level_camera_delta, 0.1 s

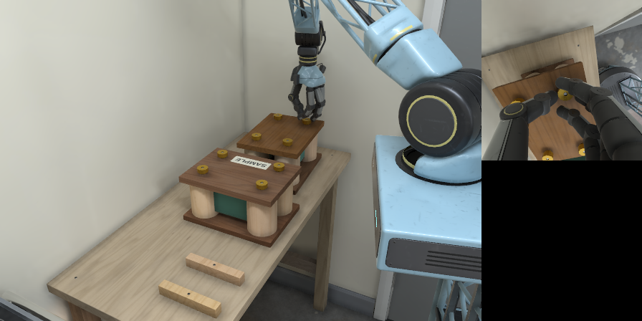R 214 564 1421, 0 100 1, 69 1 -72, 31, tips 0 -19 174, 30 -2 173, 0 35 179, -30 1 173. Base. Camera 754, -1 47 88, 100 3 0

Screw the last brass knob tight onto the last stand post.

R499499498500500500520t500485502i500527505m500508499r500524504 B500500500
